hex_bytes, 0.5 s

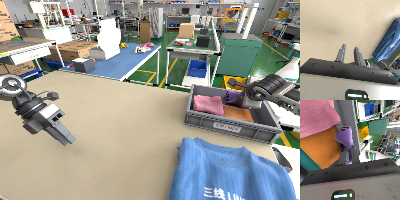R 405 325 507, 26 61 74, 20 -79 58, 10. L -264 355 292, 51 85 -12, 83 -52 -21, 26. Base. Head 20 34. Camera 447, 0 57 82, 100 0 0

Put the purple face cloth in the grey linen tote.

8056A57C39CC7F97F2F0E800800800800800800C40800800800800800
